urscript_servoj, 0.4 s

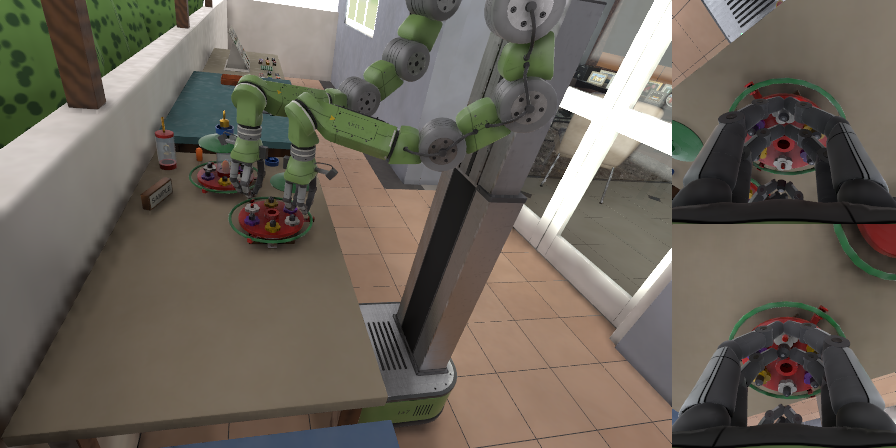R joints -18 16 24 57 144 116 -80, 559 -36 110, 4 6 -100, -51 -86 -7, 0, tips 18 -6 146, 18 7 146, -18 13 146, -18 -15 147. L joints -21 -22 58 62 46 -122 -57, 422 48 109, -3 -6 -100, 51 86 -7, 0, tips 18 6 146, 18 -7 146, -18 -5 146, -18 7 146. Torso joints 838. Base. Camera 544 878 611, -22 -81 -54, -97 18 13
servoj([-0.3056, 0.2773, 0.4244, 1.0030, 2.5093, 2.0238, -1.4035]) # right
rq_move(255) # right
set_thumb([0.018, -0.006, 0.146]) # right
set_index([0.018, 0.007, 0.146]) # right
set_middle([-0.018, 0.013, 0.146]) # right
set_ring([-0.018, -0.015, 0.147]) # right
servoj([-0.3689, -0.3839, 1.0118, 1.0868, 0.8042, -2.1301, -0.9884]) # left
rq_move(255) # left
set_thumb([0.018, 0.006, 0.146]) # left
set_index([0.018, -0.007, 0.146]) # left
set_middle([-0.018, -0.005, 0.146]) # left
set_ring([-0.018, 0.007, 0.146]) # left
set_torso([0.838])
set_base([0.000, 0.000, 0.0000])

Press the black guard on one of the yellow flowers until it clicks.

servoj([-0.2975, 0.2467, 0.4351, 1.0347, 2.4820, 2.0535, -1.2938]) # right
set_thumb([0.018, -0.004, 0.145]) # right
set_index([0.018, 0.003, 0.144]) # right
set_middle([-0.018, 0.006, 0.144]) # right
set_ring([-0.018, -0.009, 0.144]) # right
servoj([-0.3485, -0.3547, 0.9933, 1.0799, 0.8112, -2.1584, -1.1281]) # left
set_thumb([0.018, 0.004, 0.145]) # left
set_index([0.018, -0.004, 0.144]) # left
set_middle([-0.018, -0.003, 0.145]) # left
set_ring([-0.018, 0.003, 0.145]) # left
set_base([0.000, 0.000, -0.0005])
